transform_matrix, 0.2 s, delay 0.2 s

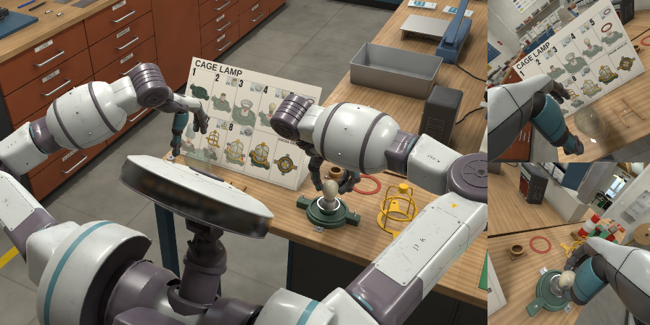R 708 -54 103, 0 2 -100, 45 -89 -2, 35, tips 21 31 152, 33 85 154, 9 87 154. L 677 358 146, 1 0 -100, -100 1 -1, 103, tips 21 4 154, 34 -119 155, 9 -119 154. Base. Camera -391 -361 1021, 71 36 -60, 45 -89 -1
right matrix: 0.893 0.450 -0.003 0.708 0.450 -0.893 0.020 -0.054 0.006 -0.019 -1.000 0.103; gripper: 0.035; thumb: 0.021 0.031 0.152; index: 0.033 0.085 0.154; middle: 0.009 0.087 0.154
left matrix: -0.014 -1.000 0.011 0.677 -1.000 0.014 0.000 0.358 -0.001 -0.011 -1.000 0.146; gripper: 0.103; thumb: 0.021 0.004 0.154; index: 0.034 -0.119 0.155; middle: 0.009 -0.119 0.154
base: 0.000 0.000 0.000

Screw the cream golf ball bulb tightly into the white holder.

right matrix: 0.918 -0.396 -0.005 0.708 -0.396 -0.918 0.004 -0.057 -0.006 -0.002 -1.000 0.099; gripper: 0.020; thumb: 0.023 0.047 0.149; index: 0.033 0.079 0.152; middle: 0.008 0.077 0.151
left matrix: -0.015 -1.000 0.011 0.678 -1.000 0.015 -0.001 0.358 0.000 -0.011 -1.000 0.145
